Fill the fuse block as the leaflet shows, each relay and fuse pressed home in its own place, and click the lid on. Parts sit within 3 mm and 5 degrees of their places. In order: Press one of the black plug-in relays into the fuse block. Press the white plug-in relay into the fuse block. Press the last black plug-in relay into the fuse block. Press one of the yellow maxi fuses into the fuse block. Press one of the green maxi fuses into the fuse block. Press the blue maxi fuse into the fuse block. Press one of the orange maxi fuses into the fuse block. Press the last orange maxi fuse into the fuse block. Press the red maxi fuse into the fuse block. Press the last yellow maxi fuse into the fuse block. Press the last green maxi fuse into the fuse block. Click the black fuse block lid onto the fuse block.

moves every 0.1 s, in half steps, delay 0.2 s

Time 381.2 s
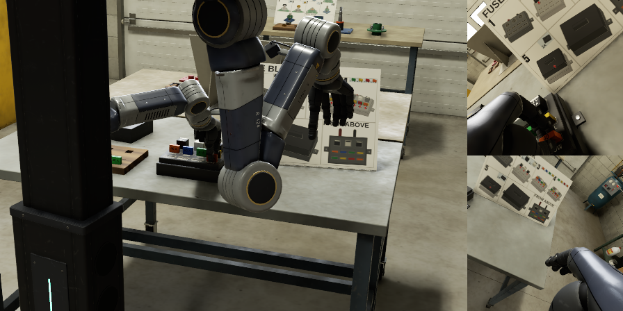C520 R548603584500600500542500591096t515488623i521606624m504606625r487607622l472604602e510613525 L486651669501599512478512403002t515462624i523446626m507445625r490457556l478459551e413613595

hold
hold
L497496499t504465482i497518491m498516491
L497498499t501487496i499506498m499506498
Lt500501500i501499500m500499500
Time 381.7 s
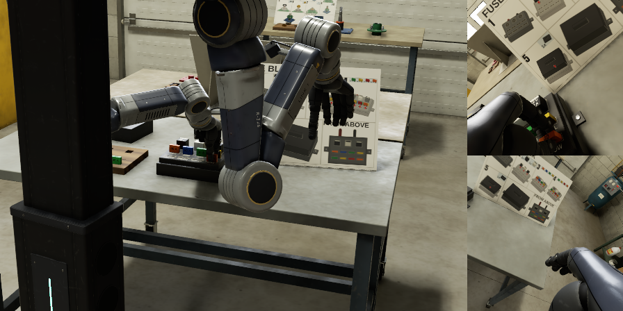C520 R548603583500600500542500591096t515488623i521606624m504606625r487607622l472604602e510613525 L486651669501599511478511403003t515462624i521445626m507445625r490457556l478459551e413613595

Lt501502500i503498500m500498500
Lt501502499i501497499m500497499
Lt500503500i500496500m500495500
Lt500503500i500497500m500495500
L496486500t500502500m500494500
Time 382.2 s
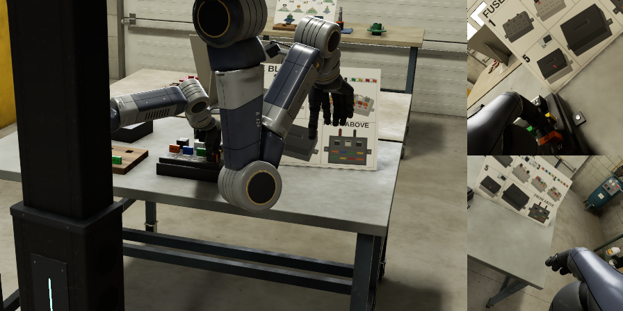C520 R548603583500600500542500591096t515488623i521606624m504606625r487607622l472604602e510613525 L486651668501599512478511403008t516466624i522442625m507443625r490457556l478459551e413613595

L494470502t500502500i500497500m500492501r500500501l500500501
L483460504t500503500i501496500m500493501r500502504l500501503
L467456507t500502500m500499501r500501503l501503504
L439468516r500502506l501502505
L414484522502502499500r500501505
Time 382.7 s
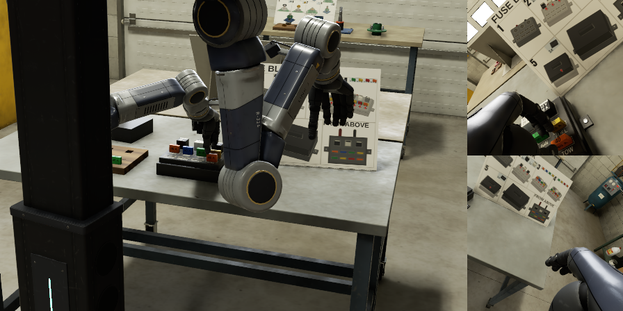C520 R548603584500600500542500591096t515488623i521606624m504606625r487607622l472604602e510613525 L483643670501599512478512403020t515470624i523436626m507434625r490459559l478460554e412613594

L400496526r500500504l501500503
L397502529502502499500m499500500r500500502
L400502529503502498500r500500502l500500502
L400502529
L399504527503500501500
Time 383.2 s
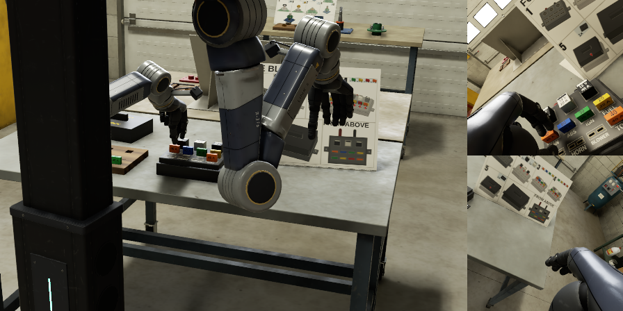C520 R548603583500600500542500591096t515488623i521606624m504606625r487607622l472604602e510613525 L460642676502599513476513404019t515470624i523436626m506436626r490460564l479461558e405614586

L399504527504502500500r500500501
L399502527
L399502527503502498500
L399504527
L399504527503500501500
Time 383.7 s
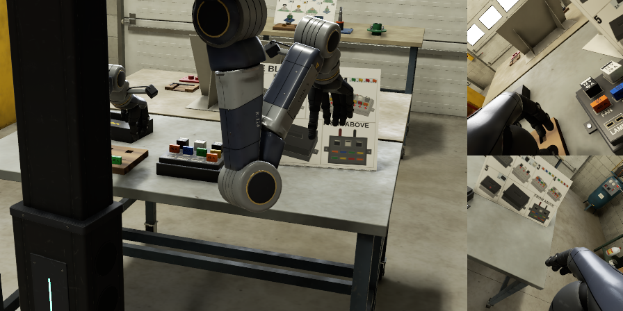C520 R548603583500600500542500591096t515488623i521606624m504606625r487607622l472604602e510613525 L430643685504599516475516405019t515470624i523436626m506436626r490460566l478461559e403614579

L400508529503502501500
L403514527502502499500
L417522523502500499500
L437532517503500501500
L462532508
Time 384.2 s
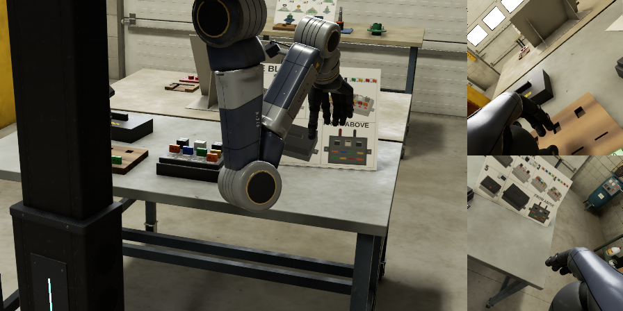C520 R548603584500600500542500591096t515488623i521606624m504606625r487607622l472604602e510613525 L404646693505598517474518405019t515470624i523436626m506436626r490460566l478461559e405614585

L484526501
L497514499
L499504498
hold
hold
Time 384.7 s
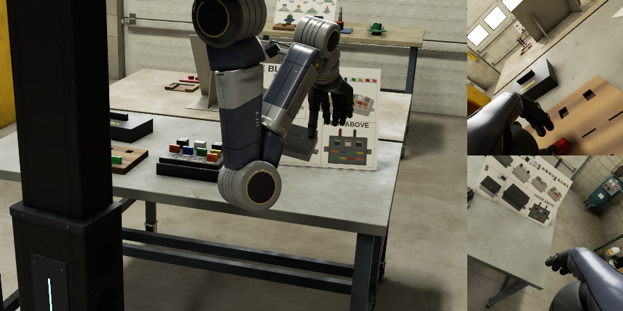C520 R548603584500600500542500591096t515488623i521606624m504606625r487607622l472604602e510613525 L399652694505598518474519405019t515470624i523436626m506436626r490460566l478461559e405614586

hold
hold
L501500497
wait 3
L501518497
L501534497t500496500i500505500m500505500
L501532497t500495500i500506500m500506500
L499518498i500506500m500506500
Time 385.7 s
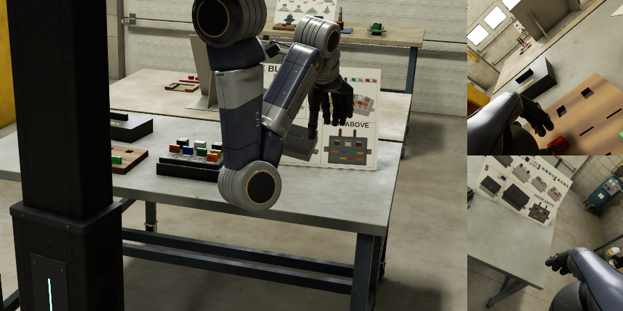C520 R548603584500600500542500591096t515488623i521606624m504606625r487607622l472604602e510613525 L399656694505598518474519405017t515469624i523437626m506437626r490460566l478461559e405614586

L499508498t500496500i500506500m500506500
Lt500496500i500506500m500506500
Lt500501500m500501499
Lt500494498i499504498m500503498r500500499
L499498498t501486495i499505497m500505496r500500497l501499498
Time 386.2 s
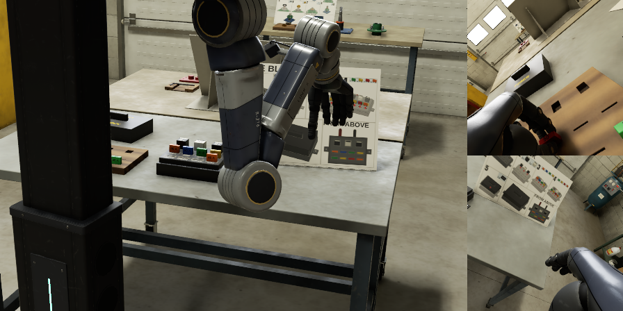C520 R548603583500600500542500591096t515488623i521606624m504606625r487607622l472604602e510613525 L399658694505598519474519405007t515466625i524445626m506445626r490460566l478461559e405614586

L499488498t502481493i499507496m500508496
L499474498r500500497l501499497
L501464497i498508497r500500497
L503456498r500500497l500500498
L516450495r500500497l500500498
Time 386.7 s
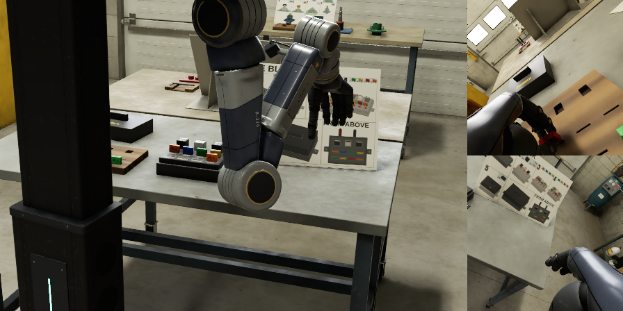C520 R548603584500600500542500591096t515488623i521606624m504606625r487607622l472604602e510613525 L399655694505598518474519405004t515464624i524445625m507445625r490460562l479460556e405614586

L534448490
L561460480r500499497l500499498
L582474473497500499500
L595488470r500499498l500499498
L599496469
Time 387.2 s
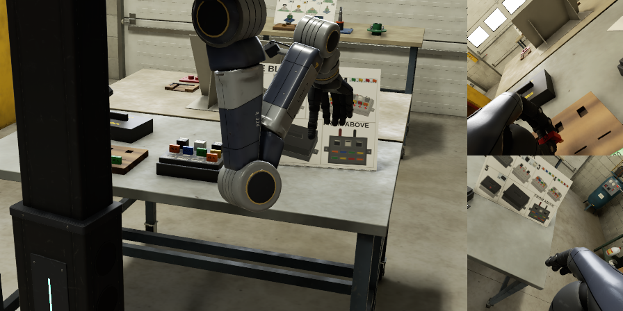C520 R548603584500600500542500591096t515488623i521606624m504606625r487607622l472604602e510613525 L412643690505598518474518405004t515464624i524445625m507445625r490459558l478459553e404614582

L599500469498500501500r500499499l500499498
L599498469
L599498469497500499500
L599500469r499499499
L599500469
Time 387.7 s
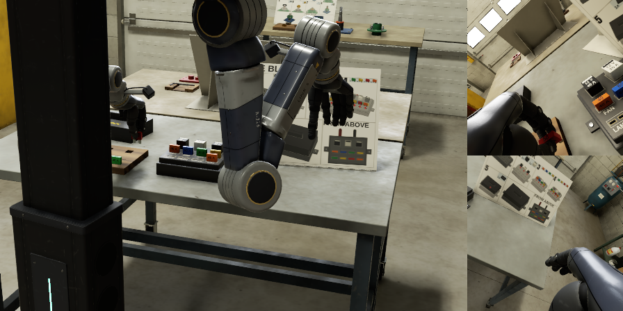C520 R548603584500600500542500591096t515488623i521606624m504606625r487607622l472604602e510613525 L439643682504599516474516405004t515464624i524445625m507445625r490458557l478458551e403614579

L599498469497502499500
L597498470
L593500471
L581504474
L565506479
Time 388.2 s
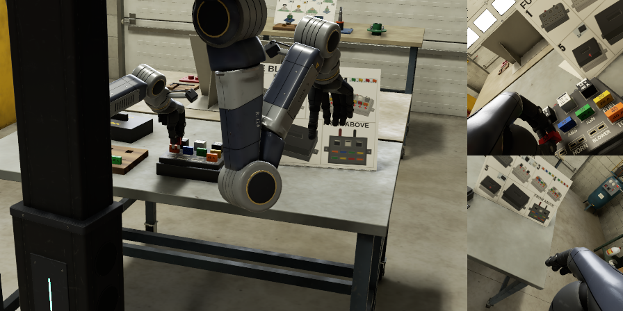C520 R548603584500600500542500591096t515488623i521606624m504606625r487607622l472604602e510613525 L467643674504599514473515405004t515464624i524445625m507445625r490457556l478458550e405614586

L541512486
L519516492
L505510497
hold
hold
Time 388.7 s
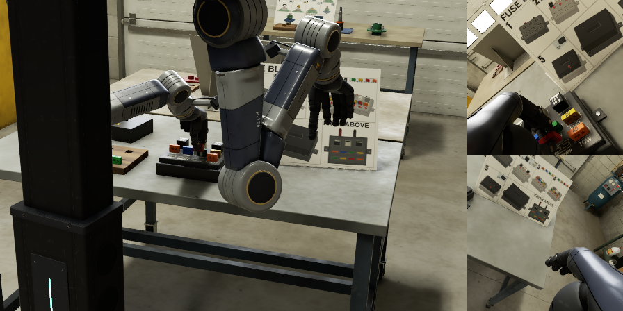C520 R548603583500600500542500591096t515488623i521606624m504606625r487607622l472604602e510613525 L477646671504599514473515405004t515464624i524445625m507445625r490457556l478458550e408614589

hold
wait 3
L497504499497500502500
L497508499493500504500
L497510499t503484494
L499508498
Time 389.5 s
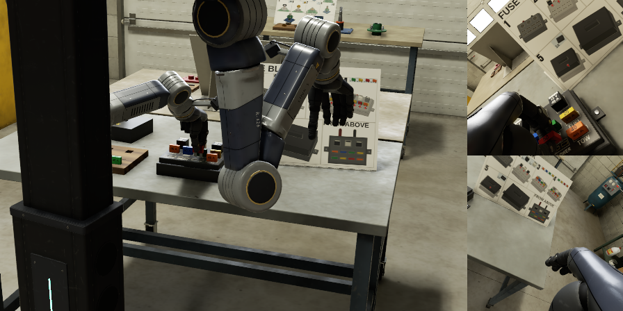C520 R548603583500600500542500591096t515488623i521606624m504606625r487607622l472604602e510613525 L477647671503599513473513405004t515464624i524445625m507445625r490457556l478458550e408614590

L499510498
L499510498
hold
hold
L497504499
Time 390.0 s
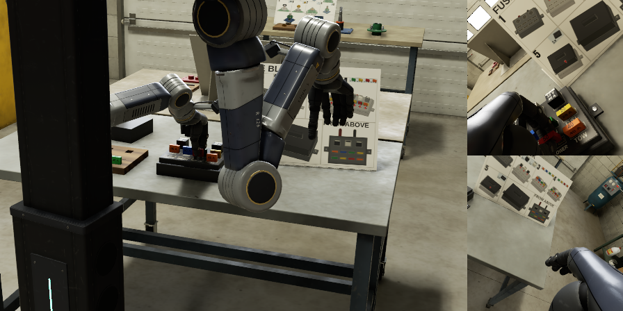C520 R548603583500600500542500591096t515488623i521606624m504606625r487607622l472604602e510613525 L477649671502599512473512404004t516464624i524445625m507445625r490457556l478458550e409614590

hold
Lt503479492i498511496m499510495l500500501
L498514497t505466483i496517492m498516491r500500501
L498524497498500501500t506458475i495522489m497521488
L498530497
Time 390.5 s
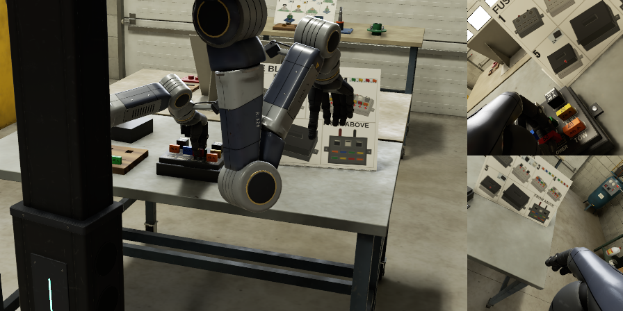C520 R548603583500600500542500591096t515488623i521606624m504606625r487607622l472604602e510613525 L477650671503599512473512404003t516463624i523445625m507445625r490457556l478458551e409614590

L495532496497500502500t507459475i497523489m498521488r500500499
L495534496t506459475m497521487
hold
L496514500
L497502499498500501500
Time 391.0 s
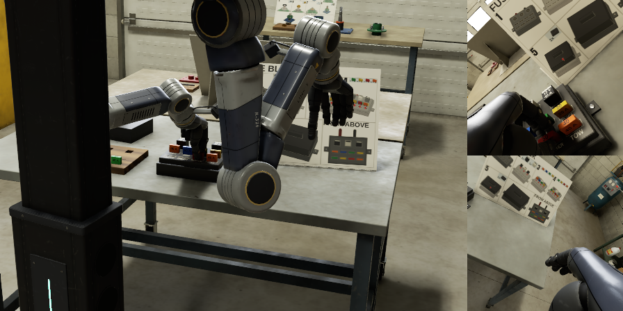C520 R548602583500600500542500591096t515488623i521606624m504606625r487607622l472604602e509613525 L477652671502599512473513405002t515463623i523445625m507446625r490457556l478458551e409614590

L497496499
L497494499
hold
L497494499
hold
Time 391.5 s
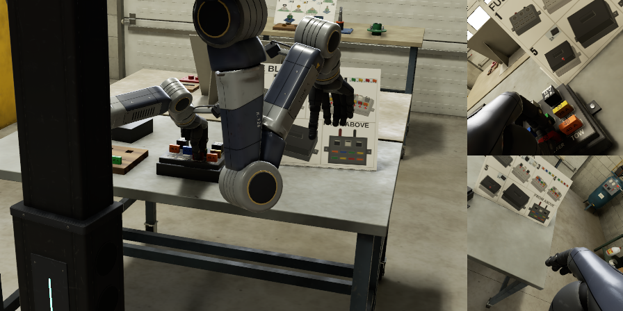C520 R548603584500600500542500591096t515488623i521606624m504606625r487607622l472604602e510613525 L477651671502599512473512405002t516463623i523445625m507446625r490457556l478458551e408614590

hold
L497498499t502477490i498512495m498511494
L497500499t500499500i500500501m500501500
L497502499t500501500i500498500m500498500
Lt500502500i499497500m501497500
Lt500502499i499497499m501496499
hold
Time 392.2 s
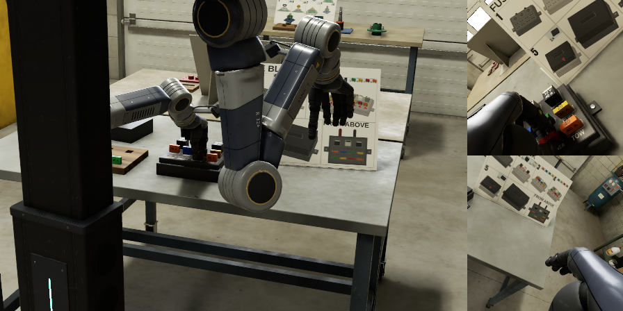C520 R548603583500600500542500591096t515488623i521606624m504606625r487607622l472604602e510613525 L477651671502599512473512405006t516465624i524444626m507445625r490457556l478458551e408614590

L499498498t500502500i500498500m500496501
L499484498t500501500m500495501
L496466500t500503500i500495500m500491501r500501502l500500501
L481456503t500503501i501496500m500492501r500501504l501503503
L458456506m499497500l501501503
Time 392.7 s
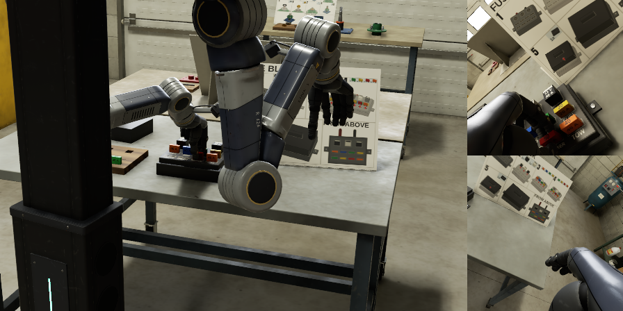C520 R548603584500600500542500591096t515488623i521606624m504606625r487607622l472604602e510613525 L477649671502599512473512405013t516468624i523440626m507440625r490457556l478458551e409614590

L428470511r500501506l501502505
L406486513502500499500
L397496517m500501500r500501505l501501504
L392502517502500499500r500500502
L390504519502498499500r500500502
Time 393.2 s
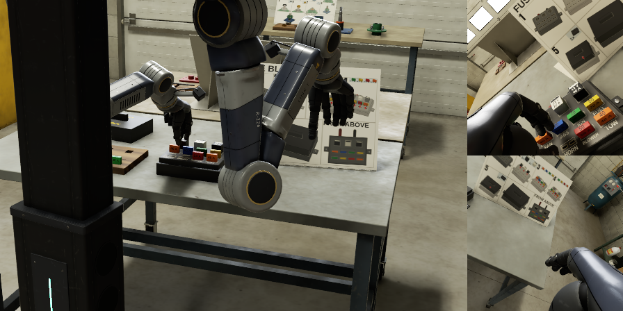C520 R548603583500600500542500591096t515488623i521606624m504606625r487607622l472604602e510613525 L460641674502599512473513405020t515471625i524437626m506436625r490459564l478461557e403614582

L393504519503498498500l500500501
L395502518504500500500
L392502517
L392504517502500499500
L392504517502500499500
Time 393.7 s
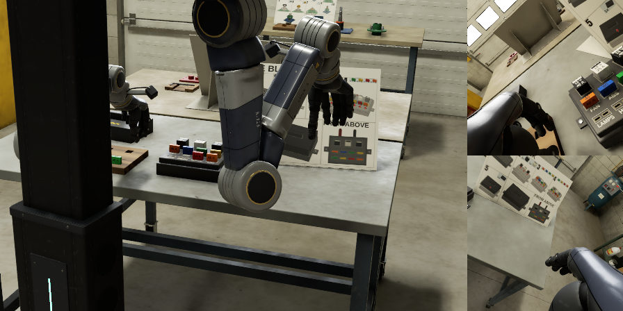C520 R548603584500600500542500591096t515488623i521606624m504606625r487607622l472604602e510613525 L431642680504599515473515405019t515471625i524437626m506436625r490459566l479461560e402614574

L392504517504500500500
L395504518
L395508518
L398514516502500499500
L415526512
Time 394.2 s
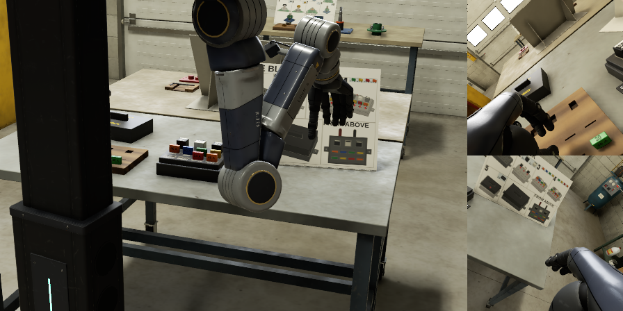C520 R548603584500600500542500591096t515488623i521606624m504606625r487607622l472604602e510613525 L402643685505598517474518405019t515471625i524437626m506436625r490459566l479461560e405614580

L436534508
L463532505
L486524500
L496514498
hold
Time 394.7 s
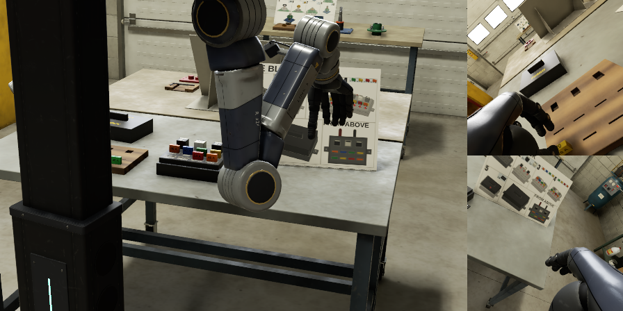C520 R548603584500600500542500591096t515488623i521606624m504606625r487607622l472604602e510613525 L384651688506598518474519405019t515471625i524437626m506436625r490459566l479461560e405614586

hold
hold
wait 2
L503498498
hold
hold
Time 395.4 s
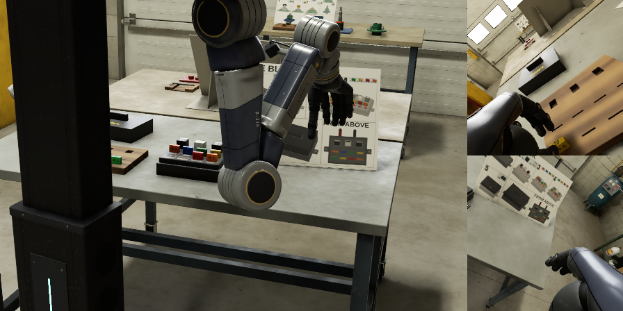C520 R548603584500600500542500591096t515488623i521606624m504606625r487607622l472604602e510613525 L384652688505598518474519405019t515471625i524437626m506436625r490459566l479461560e405614586

hold
L499518498
L499534498t500495500i500505500m500504500
L499532498i500506500m500505500
L499520498t499495500i500506500m500505500
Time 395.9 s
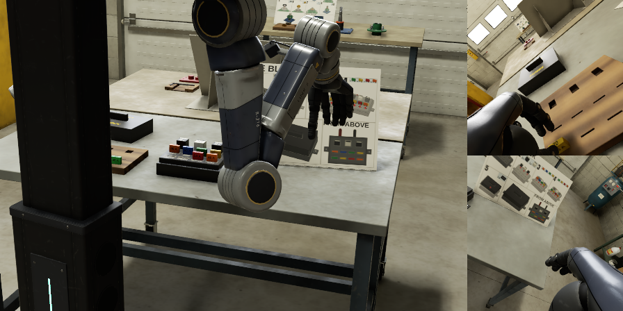C520 R548603584500600500542500591096t515488623i521606624m504606625r487607622l472604602e510613525 L384654688505598518474519405019t515471625i524437626m506436625r490459566l479461560e405614586

Lt499495500i500506500m500505500
Lt500495500i500506500m500505500
Lt500500499i500502499m500505500
L501500497t501494498i499504498m500502499
Lt501487495i498506497m500503497r500500497l500499498
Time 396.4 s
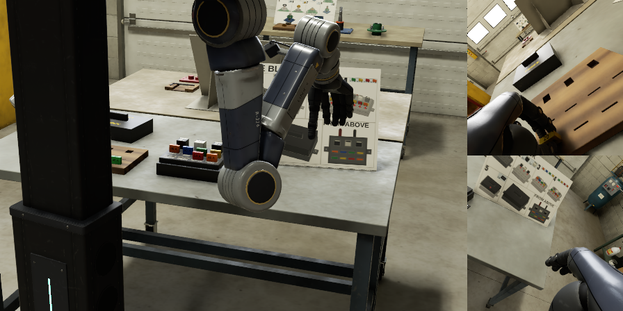C520 R548603584500600500542500591096t515488623i521606624m504606625r487607622l472604602e510613525 L384659688505598518474519405007t515465625i524444626m506443626r490459566l479461560e405614586

Lt502480493i498508497m499505496l501500497
L499492498i498509497m499507497r500500497l501500497
L499480498m499507497r500500497l501499497
L500468500r500500497l501500498
L502458499r500500497l500500498
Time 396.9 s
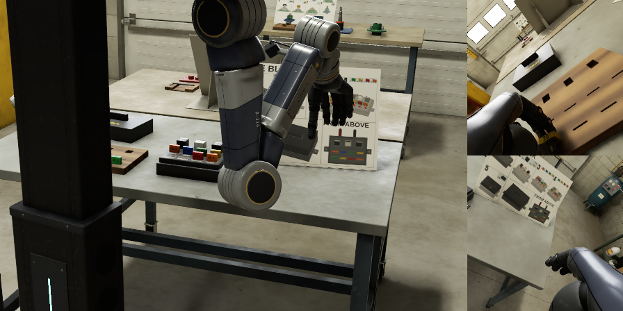C520 R548603584500600500542500591096t515488623i521606624m504606625r487607622l472604602e510613525 L384658688505598518474518405004t515463624i524445626m506444625r490459563l479461557e405614586

L512452497r500500497l500500498
L529448493
L555454489r500499497l500499498
L580470484
L596484483498500501500
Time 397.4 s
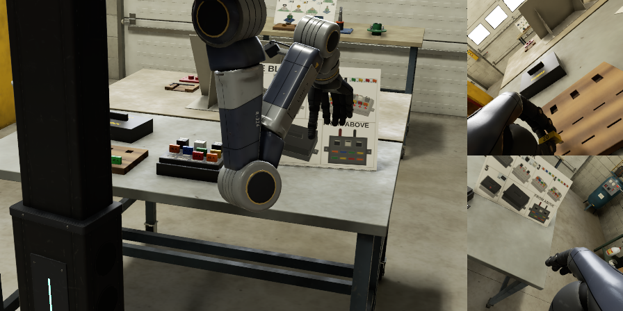C520 R548603584500600500542500591096t515488623i521606624m504606625r487607622l472604602e510613525 L389646687505598518474519405004t514464624i524445626m506444625r490460559l479460553e405614583

L602494481r500499499l500499499
L604498480
L604500480497500499500
L604498480r499499499
L602498481
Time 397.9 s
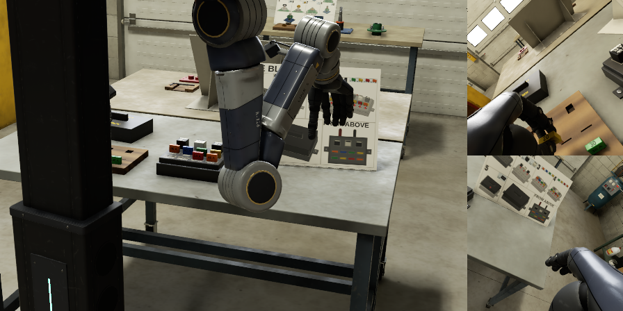C520 R548603584500600500542500591096t515488623i521606624m504606625r487607622l472604602e510613525 L416643682504598517474517405004t514464624i524445626m506444625r490458557l478459551e403614574

L602498481
L604500480497500499500
L604500480
L602498481
L593500482
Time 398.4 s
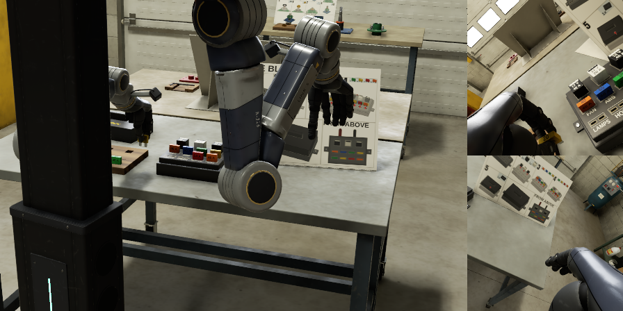C520 R548603583500600500542500591096t515488623i521606624m504606625r487607622l472604602e510613525 L445643678504599515474515405004t514464624i524445626m506444625r489457556l478458551e402614578

L578504485
L556510487
L531516492
L512514497
L502506499
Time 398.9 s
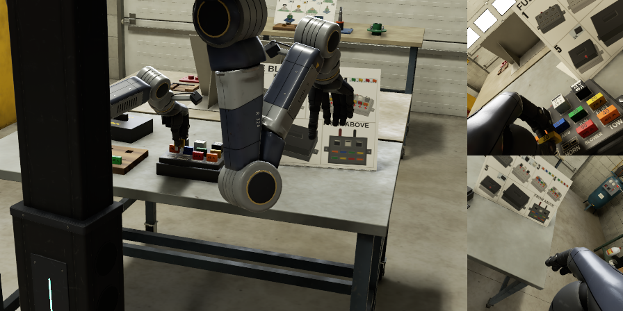C520 R548603584500600500542500591096t515488623i521606624m504606625r487607622l472604602e510613525 L465644674504599515474515405004t514464624i524445626m506444625r489457556l478458551e405614584

hold
L498500497498500501500
hold
hold
L497504499500494496500
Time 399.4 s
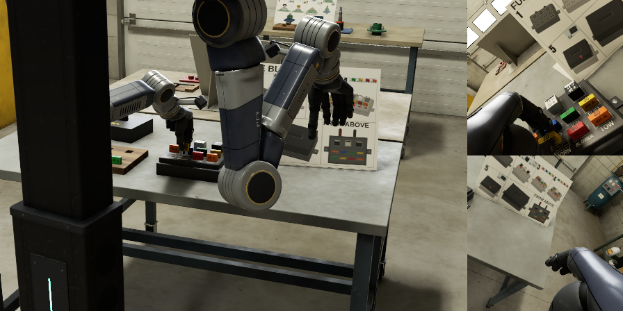C520 R548603583500600500542500591096t515488623i521606624m504606625r487607622l472604602e510613525 L467646674504599514474514405004t514464624i524445626m506444625r489457556l478458551e405614585

L497508499498490494500
L499510498498492497500
L499508498
L499510498
L499510498
